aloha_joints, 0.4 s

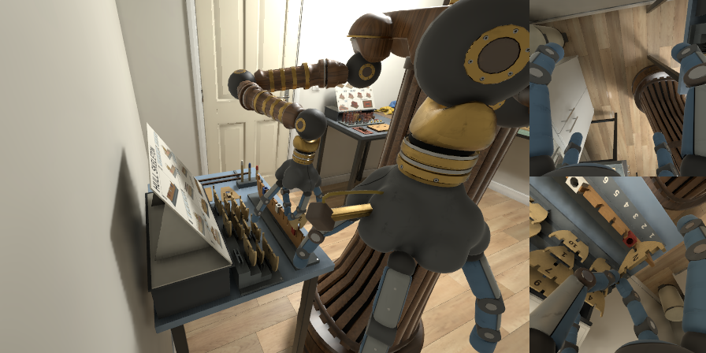R joints 28 82 -101 129 70 -88 12, 480 4 168, 13 0 -99, -1 100 0, 0, tips 0 -9 178, 117 0 177, 0 9 178, -116 0 177. L joints 73 94 -80 116 98 -96 170, 581 410 358, 0 0 -100, 60 -80 0, 195, tips 0 110 179, 110 0 179, 0 -110 179, -110 0 179. Torso joints 392. Base. Camera 812 544 645, -36 -80 -49, -92 39 4
[1.282, 1.643, -1.405, 2.016, 1.702, -1.684, 2.965, 1.00, 0.000, 0.110, 0.179, 0.110, 0.000, 0.179, 0.000, -0.110, 0.179, -0.110, 0.000, 0.179, 0.481, 1.434, -1.754, 2.255, 1.221, -1.542, 0.215, 0.00, 0.000, -0.009, 0.178, 0.117, 0.000, 0.177, 0.000, 0.009, 0.178, -0.116, 0.000, 0.177, 0.392, 0.000, 0.000, 0.000]

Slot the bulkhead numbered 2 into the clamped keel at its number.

[1.282, 1.643, -1.405, 2.017, 1.702, -1.684, 2.965, 1.00, 0.000, 0.110, 0.179, 0.110, 0.000, 0.179, 0.000, -0.110, 0.179, -0.110, 0.000, 0.179, 0.483, 1.408, -1.794, 2.237, 1.185, -1.522, 0.209, 0.00, 0.000, 0.005, 0.169, 0.116, 0.000, 0.177, 0.000, -0.012, 0.165, -0.115, 0.000, 0.177, 0.393, 0.000, 0.000, 0.000]
